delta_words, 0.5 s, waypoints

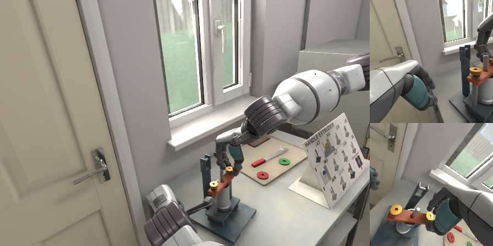R 104 489 671, -1 100 2, -52 -2 86, 26, tips 19 33 153, 33 80 154, 9 81 154. L -79 547 551, 16 88 45, 56 30 -77, 20, tips 22 -38 153, 30 -78 154, 6 -78 155. Base. Camera 663, -4 42 91, 100 9 0

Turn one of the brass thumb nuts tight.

R left 19 near 8 tipaway 0 close 4t505505500i500501500m500500500 L right 0t500500499i500499500m499500500 B500500500
